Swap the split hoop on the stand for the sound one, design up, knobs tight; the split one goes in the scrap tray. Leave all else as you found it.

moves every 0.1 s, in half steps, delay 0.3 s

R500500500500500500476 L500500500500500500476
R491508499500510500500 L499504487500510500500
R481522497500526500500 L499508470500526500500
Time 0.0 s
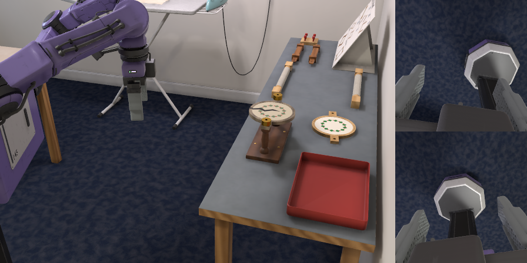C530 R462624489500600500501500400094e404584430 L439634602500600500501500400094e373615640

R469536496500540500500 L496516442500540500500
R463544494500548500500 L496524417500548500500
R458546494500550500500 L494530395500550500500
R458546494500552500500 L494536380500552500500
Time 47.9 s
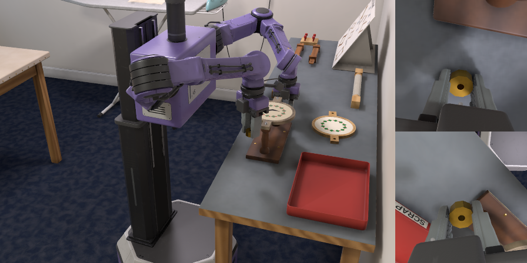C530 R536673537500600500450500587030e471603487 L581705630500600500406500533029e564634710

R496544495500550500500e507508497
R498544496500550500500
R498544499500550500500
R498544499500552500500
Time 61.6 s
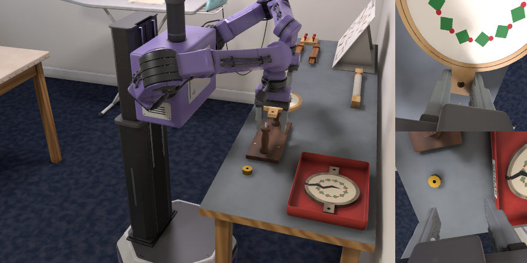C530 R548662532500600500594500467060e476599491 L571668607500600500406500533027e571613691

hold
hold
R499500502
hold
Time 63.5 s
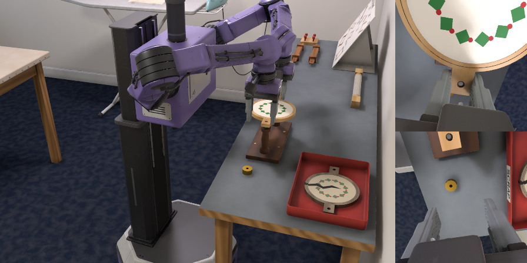C530 R544661538500600500594500467060e475598491 L568676605500600500406500533027e573615689

hold
hold
L500500500500500500525
hold
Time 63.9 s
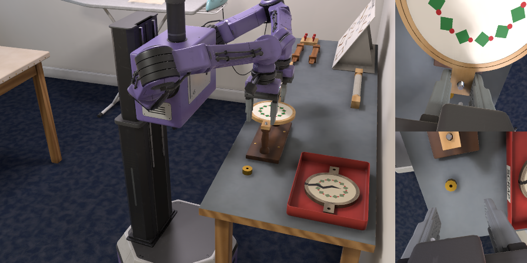C530 R544661538500600500594500467060e475598491 L568678606500600500406500533027e573616689

hold
hold
R496504499500492500492 L500490500
R489512498500476500500 L500472500e497492501
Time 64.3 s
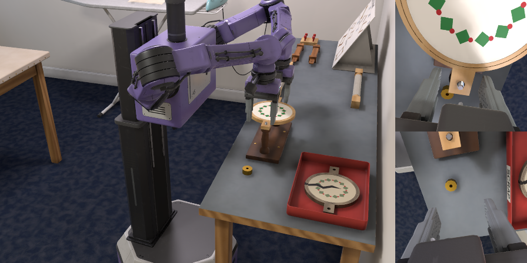C530 R544661538500600500594500467060e475598491 L568678606500600500406500533052e573616689

R483520496500462500500 L505452511e489488512
R482526495500452500500e487508491 L516442530e482490534
R482528495500450500500 L532448560e470502562
R482528498500448500500 L548468593e461522587
R484528499500448500500 L557502609e457544596
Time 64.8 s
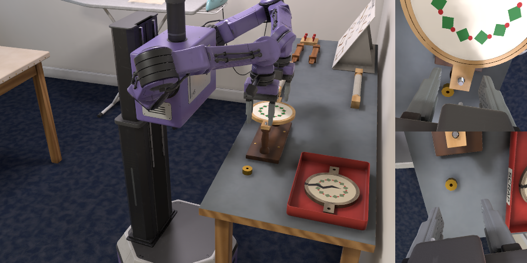C530 R543663537500600500598500479052e473599490 L568673606500600500406500533052e572615691

R485528497500450500500 L555542607
R485530497500450500500 L544574585
R486530495500450500500 L526598554
R486532495500448500500 L513602528
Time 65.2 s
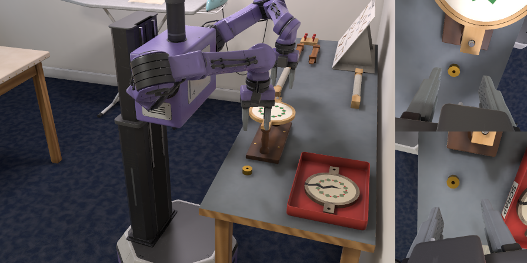C530 R540667537500600500600500509052e472601489 L576669620500600499406500533052e565620706

R489532495500450500500 L505596511
R489532498500450500500 L501580503
R491532499500450500500 L499564502
R491532499500448500500 L500544500
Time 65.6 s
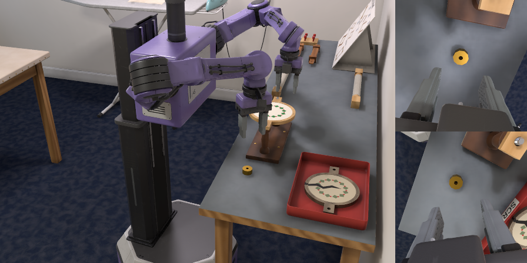C530 R537673536500600500593500537052e471603487 L581683629500600500406500533052e562628712

R494532498500448500500
R494532498500450500500 L500508500
R497532498500450500500
R498532499500450500500
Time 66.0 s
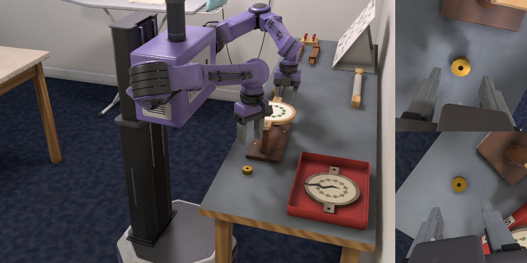C530 R536678536500600500579500562052e471605486 L581694630500600500406500533052e563630711

R498534499500450500500
R498534499500450500500
R498534499501450498500
R499532502501448498500
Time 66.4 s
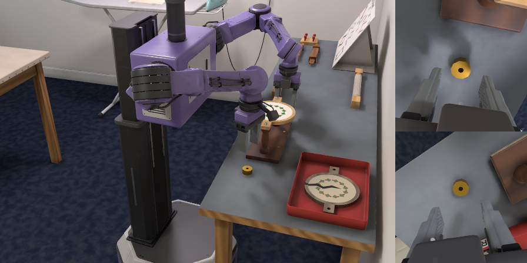C530 R535683536500600500558500582052e472606486 L581694630500600500406500533052e563630711

R499532502501448498500
R500534500500448500500
R500534500500450500500
R500526500500458500500
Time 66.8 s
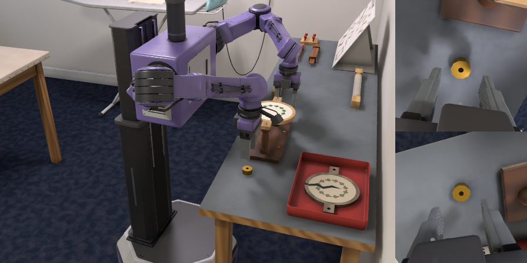C530 R535689536500600500532500595052e473608485 L581694630500600500406500533052e563630711

R500516500
hold
hold
hold
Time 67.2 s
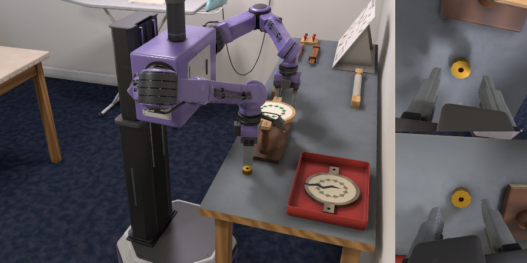C530 R535694536500600500505500600052e475609485 L581694630500600500406500533052e563630711

R500516500 L500516500500498500500
R500532500500502500500 L500534500500496500500e504518498
R499548502 L500550500
R499552502500502500500 L502552501500496500500
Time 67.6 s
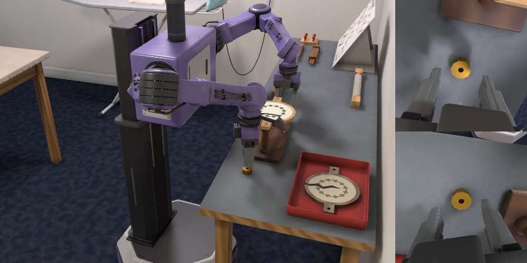C530 R535695536500600500503500600052e476609485 L581694630500600500406500533052e563630711

R500546500 L502544501
R500536500 L499534502
L498520499
L498510499
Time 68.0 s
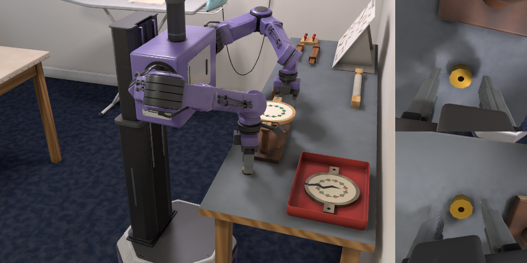C530 R535703536500600500504500600052e479611485 L581703630500600500405500531052e564634711

R500502500
R500500500500502500460 L500500500500500500460
R497500501500502500460 L499500502500500500460
R500500500500500500460 L500500500500500500469
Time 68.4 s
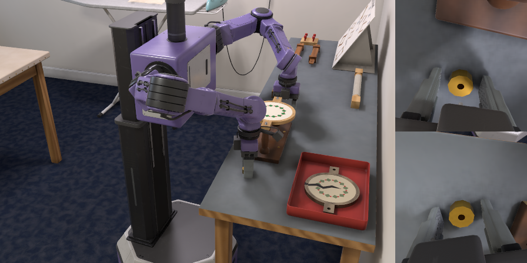C530 R535705536500600500504500600052e480612485 L581705630500600500405500531052e564634711

hold
R500500500 L500500500
R500500500500500500462
hold
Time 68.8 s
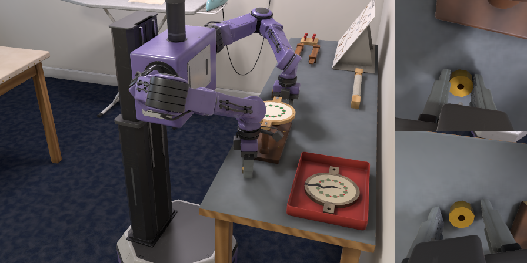C530 R535705536500600500504500600038e480612485 L581705630500600500405500531029e564634711

hold
R500498500 L500498500
R500486500 L500484500
R500470500 L500470500
R500452500 L500452500
R499442502 L499444502
R497444501 L499442502
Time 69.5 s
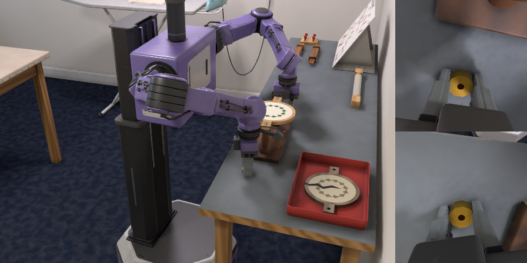C530 R535704536500600500504500600030e479612485 L581704630500600500405500531029e564634711

R500450500 L500450500
R500468500 L501466498
hold
hold
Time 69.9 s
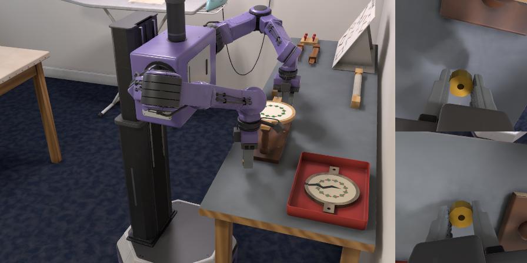C530 R535696536500600500504500600030e476609485 L581696630500600500405500531029e563631712

R500498500
hold
hold
R500482500500484500500 L499482502
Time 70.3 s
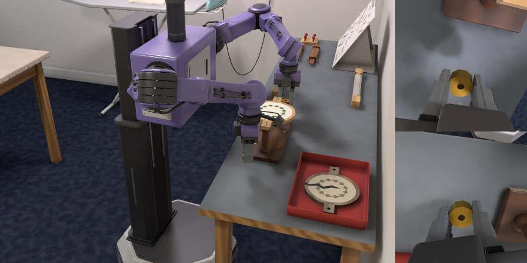C530 R535693536500600500504500600030e475608485 L581693630500600500405500531029e563630711

R500462500500470500500 L499460502
R500442500500456500500 L500430500
R500432500500452500500 L497408498500502500500e497476498
R499430502500450500500 L491392484
R501430503500450500500 L482388466
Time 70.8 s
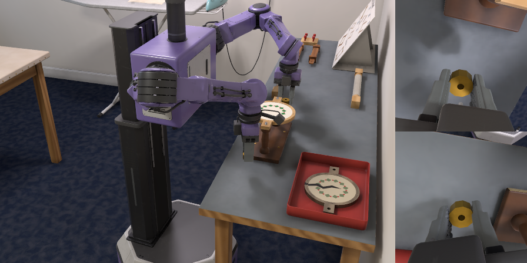C530 R535689536500600500495500600030e473607486 L581689630500600500405500531029e562628712

R504430508500450500500 L467410434
R512432515500450500500 L456440412
R519442525500450500500 L448472402500502500500
R527452538500450500500 L452494407500502500500e537462414
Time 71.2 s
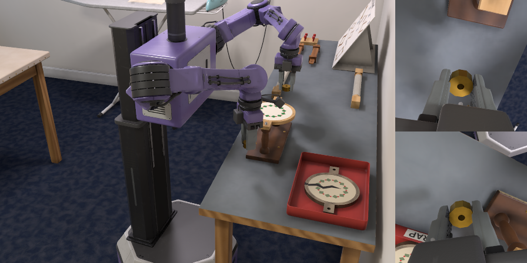C530 R535678536500600500467500594030e470603487 L579672627500600500405500532029e564621708

R534468550500452500500 L460510424e531480429
R538480557500452500500 L469522443499502502500
R539490560500452500500 L481526463
R540496559500450500500 L491528482
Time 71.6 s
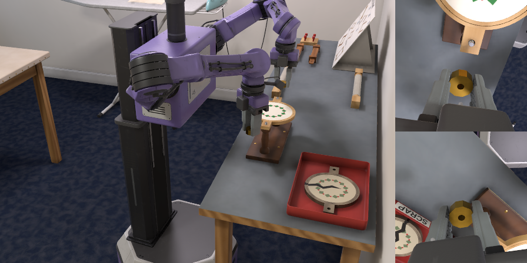C530 R538669540500600500442500581030e474598491 L571667612500600501405500533029e570613694

R540500559501450498500
R540504559501450498500 L498510499
R536512554503450499500
R532520546500454500500
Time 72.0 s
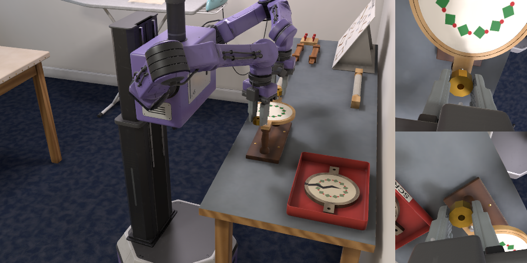C530 R545667550500600499422500562030e484595497 L568671606500600500406499533029e572614689

R520524531500466500500 L500500500
R510524517
R504518505501492498500
hold
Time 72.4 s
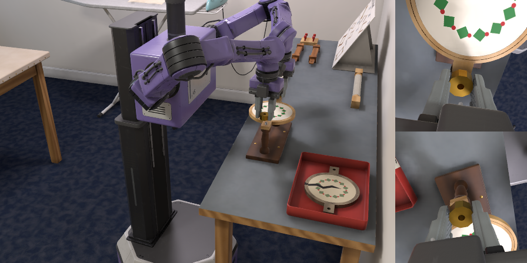C530 R551669558500600500408500539030e493595501 L568672606500600500406500533029e572614689

hold
hold
hold
R499500502 L500502500
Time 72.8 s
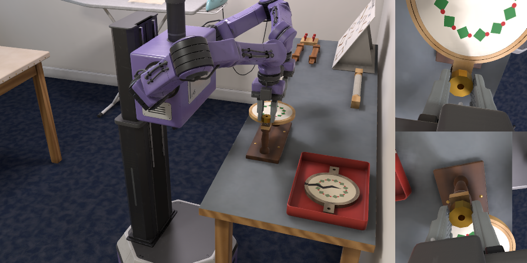C530 R552672559500600500406500533030e495596501 L568672606500600500406500533029e572614689

R497504501 L500504500
R497506501 L500506500
R498508499 L500506500
R500506500 L500506500
R500506500 L500506500
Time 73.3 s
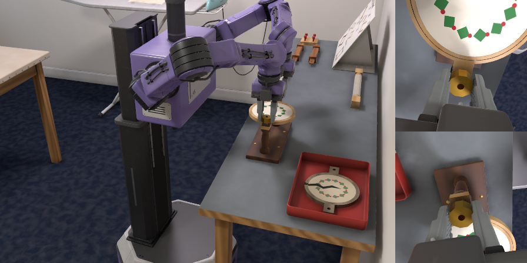C530 R552672560500600500406500533030e495596501 L568672606500600500406500533029e572614689

hold
R499502502
hold
hold
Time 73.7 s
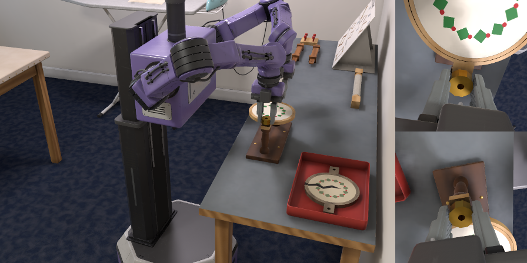C530 R552673560500600500406500533030e495597501 L568673606500600500406500533029e572615689

R499502502500546500500 L500502500500546500500
R499502502500594500500 L500502500498594499500e510532500
R499502502500634500500 L500504500498634499500
R499502502500646500500e499488509 L500504500498646499500e514550500
R499502502500648500500 L500502500498648499500
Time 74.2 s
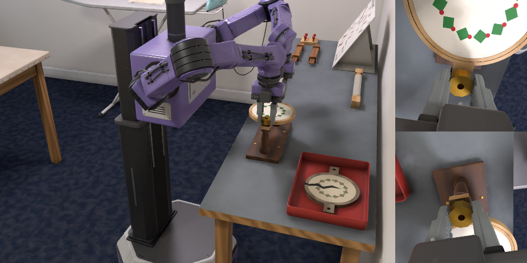C530 R552673560500600500410500543030e495596501 L568673606500600500410500543029e573616689

R499502502502650501500 L500502500498650499500e513550499
R499502502502650501500 L500502500498650499500
R499502502500650500500 L500502500500650500500e512552496
R499502502500650500500 L500502500500650500500
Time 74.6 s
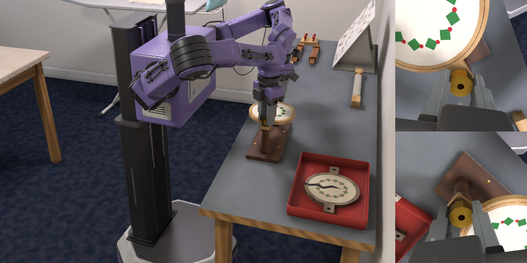C530 R552673559500600500468500595030e495595503 L568673606500600500468500595029e575623689

R499502502500650500500e497484512 L500502500500650500500
R499502502500652500500 L500502500499650502500
R499502502500650500500 L500502500499650502500e507554493
R499502502500650500500 L500502500499650502500
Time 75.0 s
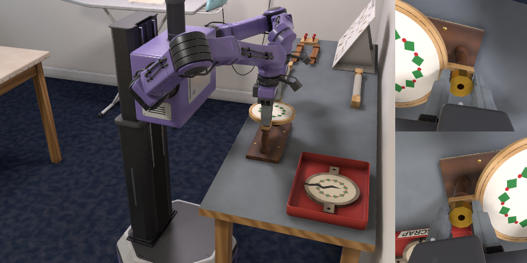C530 R552673559500600500549500587030e494593504 L568673606500600500549499587029e577630688

R499502502500650500500 L500502500499650502500
R499502502500650500500 L500502500499650502500e503556488
R499504502500650500500 L500502500499650502500
R499504502500650500500e493478522 L500502500500648500500
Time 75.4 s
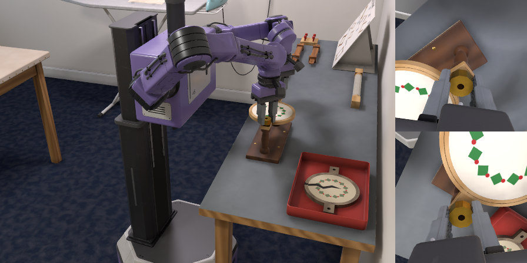C530 R552674559500600500597500522030e494591506 L568674606500600500598500522029e578638687

R500504500500644500500 L500502500500640500500
R500502500500604500500 L500502500500602500500
R500502500500558500500
hold
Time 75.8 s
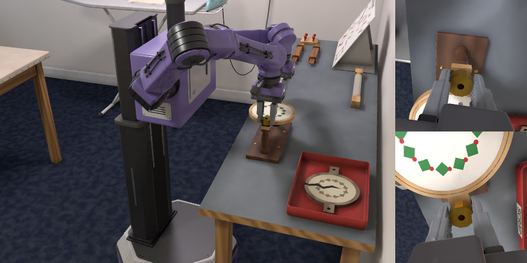C530 R552674559500600500582500442030e492587509 L568674606500600500581500442029e578646684

R500502500500506500500 L500502500502506501500
hold
hold
hold
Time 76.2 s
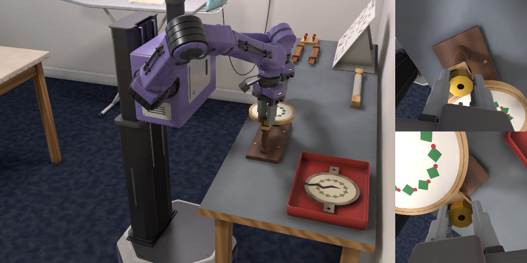C530 R552674559500600500557500418030e492586510 L568674606500600500557500418029e578649684

R500504500500500500512 L500504500500498500512
hold
hold
hold
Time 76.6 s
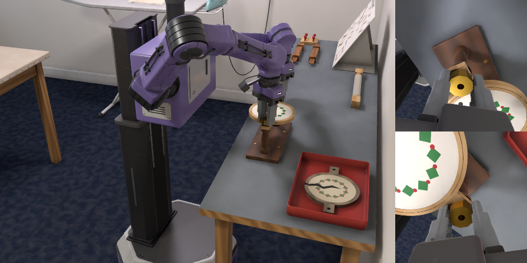C530 R552674559500600500556500417041e492586510 L568674606500600500556500417041e578649684

R500498500500476500500 L498498499502476501500
R500498500500434500500 L500498500502434501500e502480508
R500500500500392500500 L500498500500392500500
R500500500500368500500 L500500500500366500500
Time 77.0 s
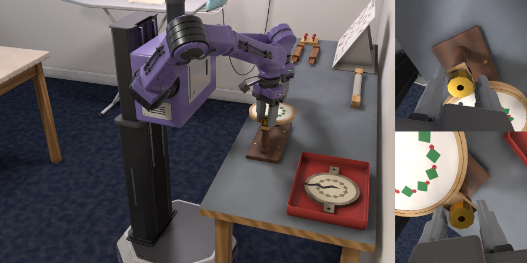C530 R552674559500600500558500419042e492587510 L568674606500600500558500419041e578649684

R500500500500358500500 L500500500500358500500e498454521
R499498502500356500500 L500500500500356500500
R500500500501356498500 L500500500500358500500
R500500500500356500500 L500500500498358499500e494456515
